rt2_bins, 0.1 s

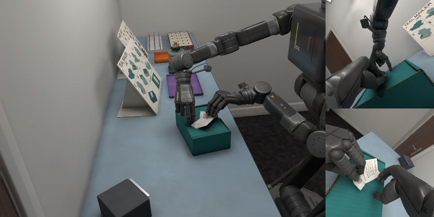R 539 105 994, 0 0 -100, 2 100 0, 31, tips 16 23 124, 23 71 125, 7 68 125, -10 40 66, -21 39 60. L 457 90 1004, 74 16 -66, -64 -14 -75, 0, tips 15 -40 125, 21 -51 126, 4 -50 126, -12 -45 121, -27 -49 109. Base. Camera 635 1141 1617, 1 -88 -48, -100 4 -8

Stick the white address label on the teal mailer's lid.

0 128 128 128 128 128 128 188 128 132 127 127 123 127 128 126 127 128 128 127 128 128 127 128 128 128 128 128 128 255 128 128 128 128 128 128 128 128 128 128 128 128 128 128 128 128 128 128
